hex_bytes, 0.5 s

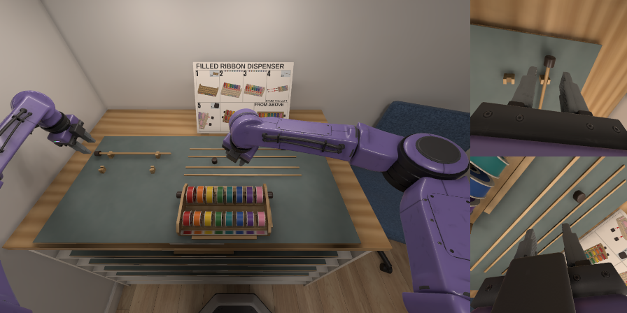R 4 487 426, -12 92 37, -83 -29 47, 42. L -545 498 496, 2 97 25, 0 -25 97, 38. Base. Camera 595, 0 75 66, 100 0 0

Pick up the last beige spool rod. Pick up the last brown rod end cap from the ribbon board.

7BAB089087EB45E2E18D482C7F485E800800800999800800800
